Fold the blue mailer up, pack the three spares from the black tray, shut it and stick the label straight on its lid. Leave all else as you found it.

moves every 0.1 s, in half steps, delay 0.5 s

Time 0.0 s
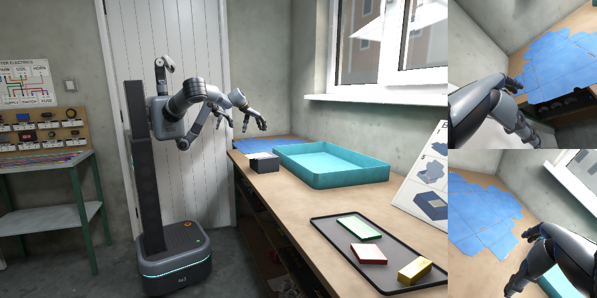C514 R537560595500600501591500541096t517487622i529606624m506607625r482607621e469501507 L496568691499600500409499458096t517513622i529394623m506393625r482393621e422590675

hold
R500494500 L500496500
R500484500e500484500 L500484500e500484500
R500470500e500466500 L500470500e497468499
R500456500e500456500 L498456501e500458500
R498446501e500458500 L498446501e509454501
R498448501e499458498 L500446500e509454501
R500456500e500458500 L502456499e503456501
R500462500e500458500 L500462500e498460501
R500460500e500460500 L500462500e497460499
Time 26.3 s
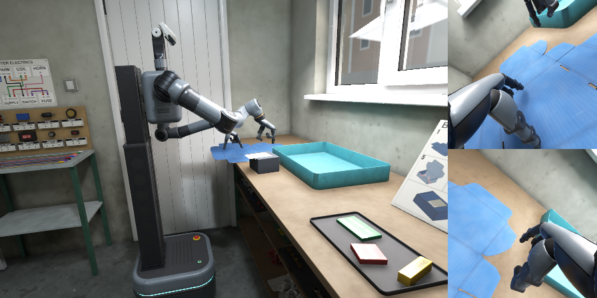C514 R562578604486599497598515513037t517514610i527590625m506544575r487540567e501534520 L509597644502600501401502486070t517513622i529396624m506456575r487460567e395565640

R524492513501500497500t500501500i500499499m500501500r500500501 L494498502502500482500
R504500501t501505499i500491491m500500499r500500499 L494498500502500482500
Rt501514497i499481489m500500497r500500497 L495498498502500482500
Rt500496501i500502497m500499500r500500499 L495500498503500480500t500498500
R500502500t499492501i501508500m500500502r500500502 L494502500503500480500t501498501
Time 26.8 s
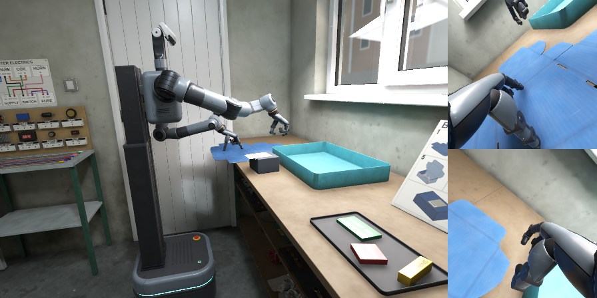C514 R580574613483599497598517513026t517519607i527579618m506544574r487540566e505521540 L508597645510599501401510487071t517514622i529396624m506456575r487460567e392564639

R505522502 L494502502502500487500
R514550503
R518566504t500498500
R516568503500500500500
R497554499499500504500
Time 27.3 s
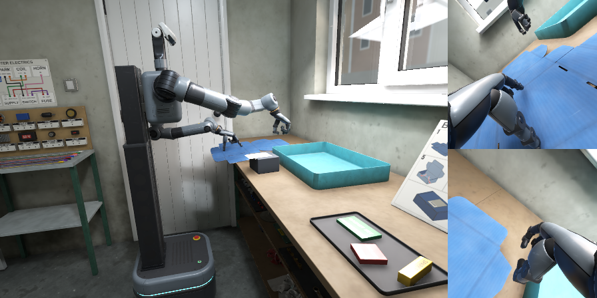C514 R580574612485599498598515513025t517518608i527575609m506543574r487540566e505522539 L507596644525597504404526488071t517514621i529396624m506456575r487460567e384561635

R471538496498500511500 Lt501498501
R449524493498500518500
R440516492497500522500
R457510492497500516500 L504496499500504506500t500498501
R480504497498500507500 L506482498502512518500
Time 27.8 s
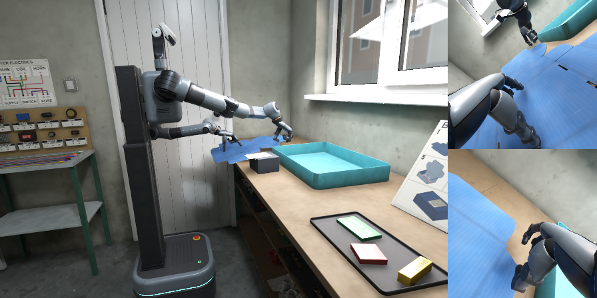C514 R581589612482598497597519513029t517515608i527577609m506544575r487540567e501523548 L507596644526596504404526488071t517514622i529396624m506456575r487460567e383561635

L504474499512526515500
R500500500 L501476497520542501500t500501499
R498498501 L497482497526558489500
L496490495528566484500t499502499
L496496495529570481500
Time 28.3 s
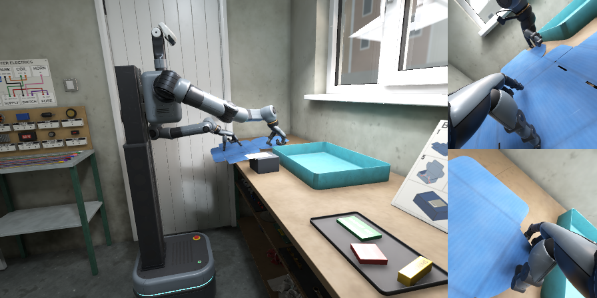C514 R570592611470595496595530513029t517515608i527577609m506544575r487540567e500528542 L508594644520598503402520492068t517511622i529396624m506456575r487460567e386562640

L499500496531572478500t500501500
L499500498530574477500
L497500497529574479500
R501500497 L497502497529570479500
L496506499527566475500
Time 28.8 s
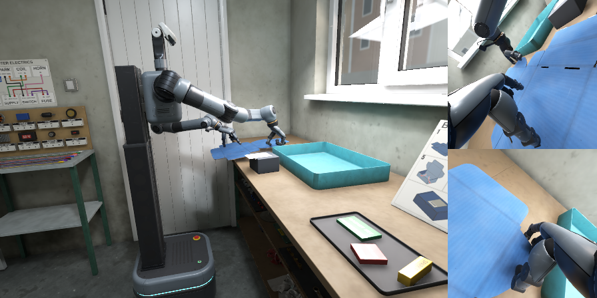C514 R570592611470595496594530513029t517515608i527577609m506544575r487540567e501528542 L508589644535592514418523552070t517513622i529396624m506456575r487460567e385551666

L491514505527554469500
R500500500 L486524507523536462500
L481534500514520461500
L482540496507508466500
L488538496503502478500
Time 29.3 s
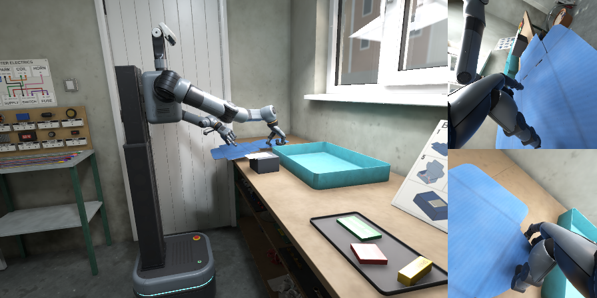C514 R570592611470595496594531512029t517515608i527577609m506544575r487540567e501528542 L509589643562578508471514595070t517513622i529396624m506456575r487460567e399519696

R500500500 L495532498
L497526499
Ri500500499 L500522500i500497499
Lt504498501
Lt506498501i501496498
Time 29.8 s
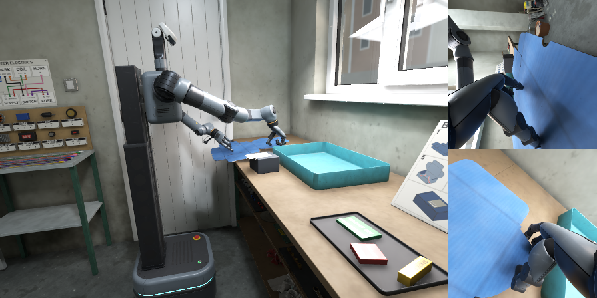C514 R570592611470595496594530513029t517515608i527577609m506544575r487540567e500528543 L506596643582557505487509599070t515513621i529396624m506456575r487460567e395523694

Lt507498501
Lt508497501i501495498
hold
Lt509497502i501494498
Ri500499500 Lt510497502i501494498
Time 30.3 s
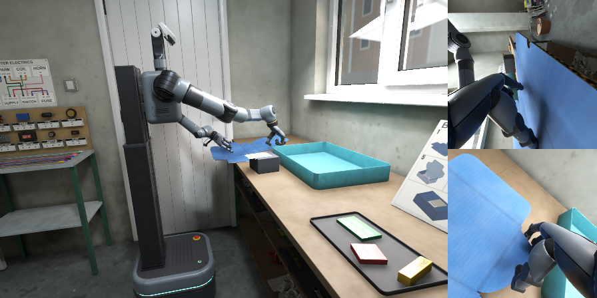C514 R570592611470595496594530512029t517515608i527578609m506544575r487540567e500528543 L506597643583556505487511599071t513514621i529397624m506456575r487460567e395524693

hold
Lt511496501i501494498
R497488497500492500500i500499500e509498478
R478452487501474497500 Lt512496501
R458422479502460495500 Lt512495502
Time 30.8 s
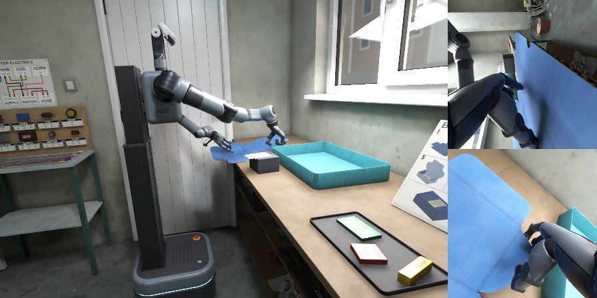C514 R570592611470595496594530512029t517515608i527578609m506544575r487540567e500528543 L506597643583556505487510599071t513514621i529396624m506456575r487460567e395524693

R447410477504456488500 Lt513495501
R439416479508456482500
R438432482513454478500i500497500 Lt514495501
R441448485517450477500
R450464486520448478500e477510413 Lt515496501i500499499
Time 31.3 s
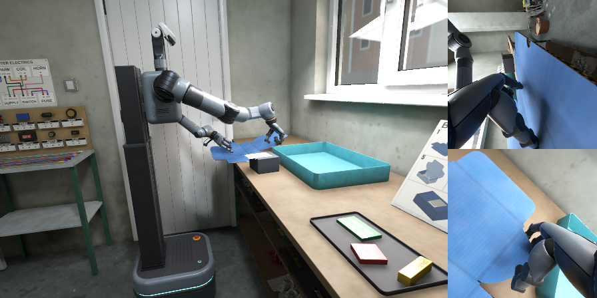C514 R565583608474596492592527528030t517515608i527579609m506544575r487540567e503529531 L506597643583556506487509599072t514513621i529393623m506456575r487460567e394525693

R457476488522446479500i500497499e475504418
R460484489522446484500 Lt516496502i500499500
R461490491523444487500i500497499 Li500499500
R461494493522442490500 L499522503i500499500
R459496493523442492500 L497522503t516495501i500501500
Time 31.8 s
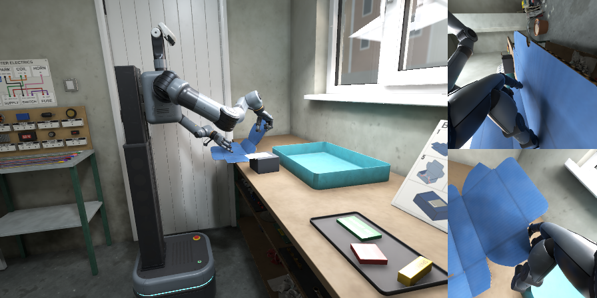C514 R551565604498600499574502567029t517515608i527578609m506544575r487540567e499533505 L506597643583555506488508599072t515513621i529392623m506456575r487460567e395524693

R453498493524442496500i500499500 Lt516496500
R443504495520444497500
R428510496516450498500i500501500
R423522500507460502500 Lt517497501i500504502
R430540512490472501500
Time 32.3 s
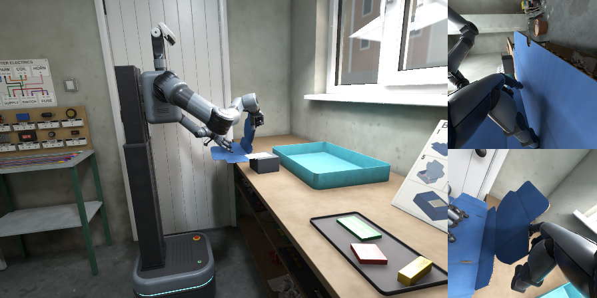C514 R538561601506597524525475593028t517515608i527576608m506544575r487540567e493532488 L506597643583555505489508599072t516513621i529392623m506456575r487460567e395524693

R448556532475484501500i500501501 Li500505502
R475566556468494499500
R500570572465498498500
R516570586472500499500i500501501 Li499504502
R524568591478502504500
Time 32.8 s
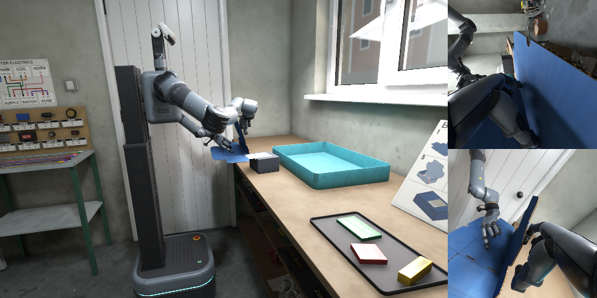C514 R521565602498595531491469595029t517515608i527576608m506544575r487540567e490530483 L506597643583555505489508599073t516514621i529393623m506456575r487460567e395524693

R525566593483502512500
R522560590489504517500i500502500 Lt516496501i499505502
R517554577492504520500
R508546557494504519500
R497536539497504516500i500503501 Lt516496500
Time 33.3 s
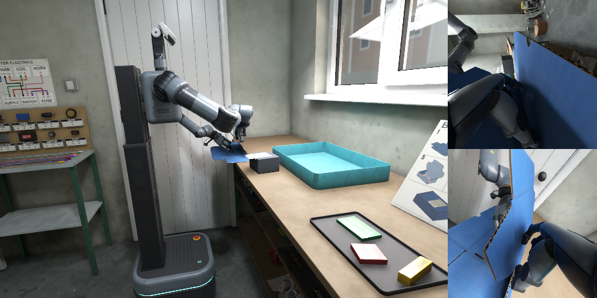C514 R519583620496600505488494599029t517515608i527576609m506544575r487540567e500533508 L506597642583555505489507599072t516514621i529393623m506456575r487460567e395524693

R493528522499502509500 Li499506502
R493520511499500504500i500506503
Ri501508504
Ri501509505
Ri501510505
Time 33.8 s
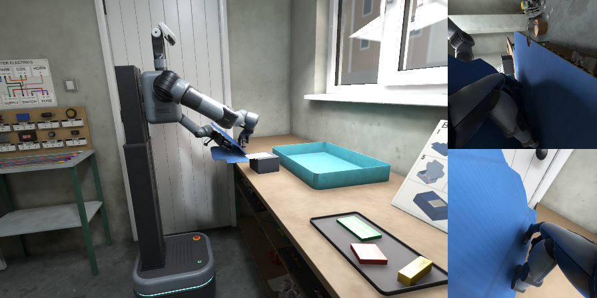C514 R521595637480598498491500600027t517515608i527574607m506544575r487540567e499533534 L506597642583555505489507599072t516514621i529394623m506456575r487460567e395524693

Ri501511505 Li499507502
Ri501512506
Ri501513506
Ri501514506
Ri501515506
Ri501516506 Li499508503
Ri501516506
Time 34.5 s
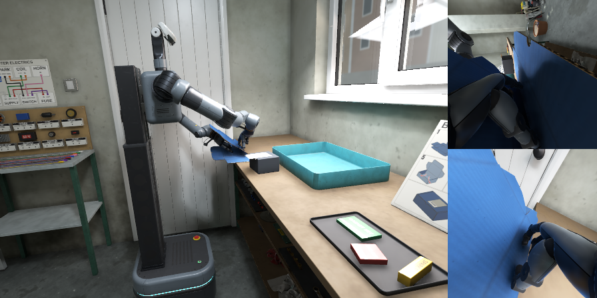C514 R521596638478598499491499600027t517515608i526573607m506544575r487540567e499534536 L506597642583555505489508599072t517514621i529394623m506456575r487460567e395524693

Ri501517505
hold
Ri501517505
hold
Li499508503
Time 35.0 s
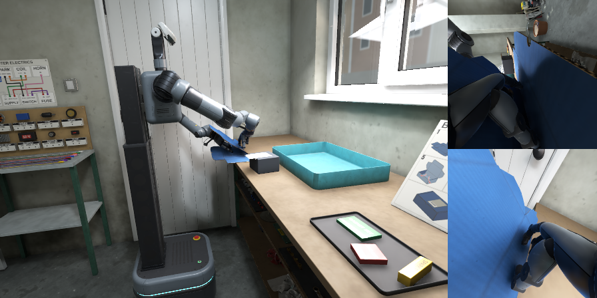C514 R521595638478598500491498600028t517515608i527575608m506544575r487540567e499534535 L506597642583555505489507599072t517514621i529394623m506456575r487460567e395524693

hold
hold
hold
hold
R494502494496500495500
R496484484496502489500
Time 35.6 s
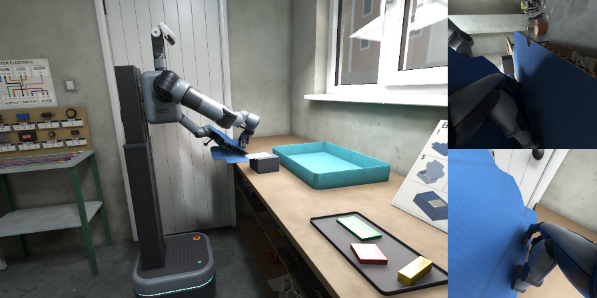C514 R522595638478598500492498600029t517515608i527578609m506544575r487540567e499534535 L506597642583555505489507599072t517514621i529395624m506456575r487460567e395524693

R501474478499502485500
R510468475501502485500i500504500
R523466470503504484500i500498499 L497524503t516496501i499505502
R529468468503506484500i499493498
R530474470503506484500i499492498
R530478477503504486500i499491498e507486466 Li500504501
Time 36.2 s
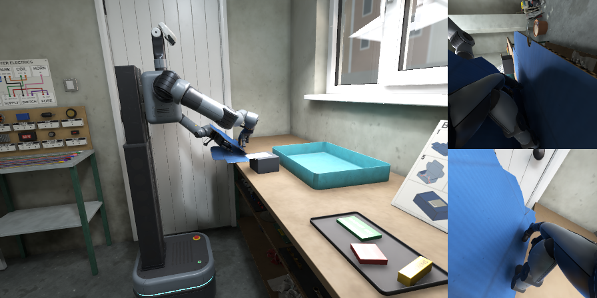C514 R522591635484599500493499600036t517515608i528591613m506544575r487540567e500533529 L506597642583555505488508599071t517514621i529396624m506456575r487460567e395524693

R530486483502504493500i499492498 L498524505
R529494485501504497500i499493498
R526500489500504500500i500496499 Li500503501
R526500491501504502500
R527500492503504501500
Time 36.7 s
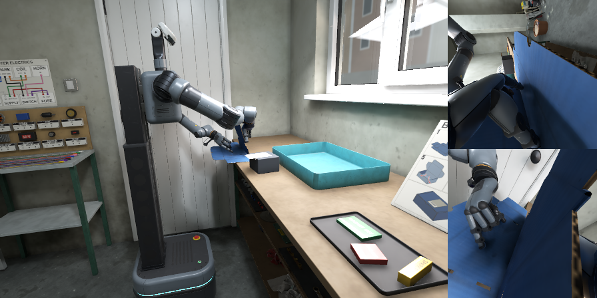C514 R528583627499600504497496600032t517515608i527584611m506544575r487540567e502531517 L506596642583555505489508599071t517514621i529396624m506456575r487460567e395524693

R526500491502504499500
R526500489500504500500
R530498483500508500500 L499520503i500503501
R551494454502526499500 L499496503495500517500
R568490423504540501500 L500472500494504530500
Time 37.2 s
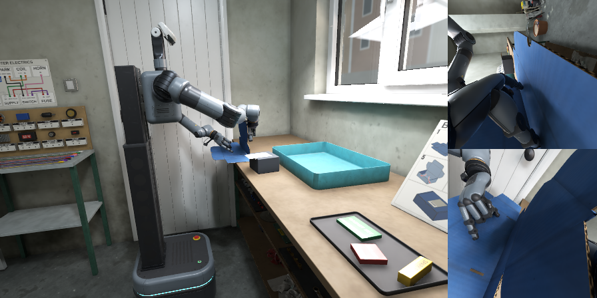C514 R536582623500600505501495600029t517515608i527577609m506544575r487540567e503530515 L506596643583555506488507599070t517513621i529396624m506456575r487460567e395524693

R553490424504536501500 L503466497494504530500i500499500
R527492444502526499500 L504474499496502525500t503499500i501497499
R512490457499520498500 L503480501497502520500t492502501
R513490459499518498500 L501482504497502520500t489503500
R514494457500518500500 L503482501499502522500t489502500
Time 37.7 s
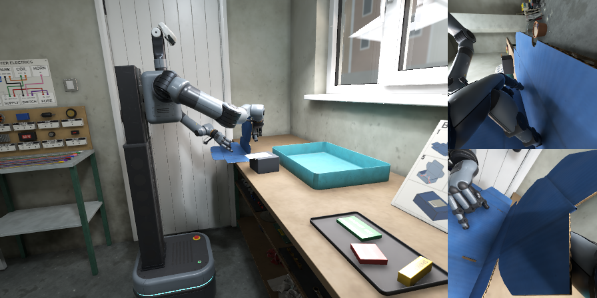C514 R546580613501600506519494598029t517515608i527577609m506544575r487540567e501530507 L506594643577563504489507599067t527511622i529398625m506456575r487460567e400517697

R511494460502516499500 L504484501500502519500t492500500
R503492467502514499500 L504488501500500517500
R497492473502512499500 L504490501499500515500
R496490476501512497500 L504490501499502515500
R496492476501512497500 L505490502499502515500
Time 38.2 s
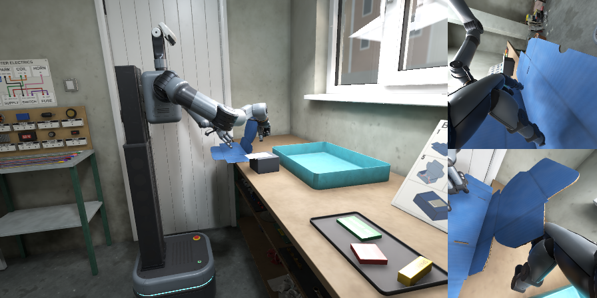C514 R552578600503600507539493592029t517515608i527577609m506544575r487540567e497530496 L507588642563577501490507599071t522513622i529396624m506456575r487460567e414499702

R498492475500512500500 L504492501499500515500
R497494473500512500500 L504492499501500515500e538468488
R497492473502512499500 L504492499501502515500e536472489
R493490475502514499500 L505490502499502515500
R478480474502520495500 L510486503499502522500e552456479
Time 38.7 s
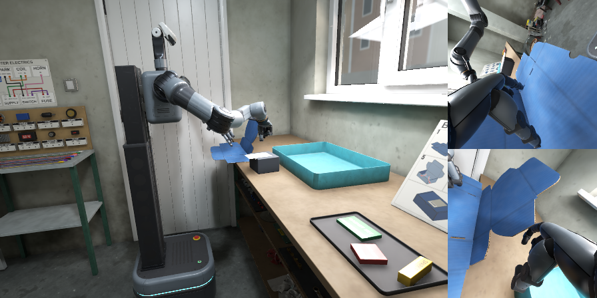C514 R552575592506599508549490586029t517515608i527577609m506544575r487540567e493531489 L508585642552585500489507599070t517512622i529396624m506456575r487460567e428484701

R459472470506526494500 L511480502500502530500e553462477
R452468468508530493500 L511478502499502534500e548472479
R438460469509536490500 L505484502499502528500e534484483
R410448468510546488500 L503494501499500515500
R417450475510540488500 L499500503
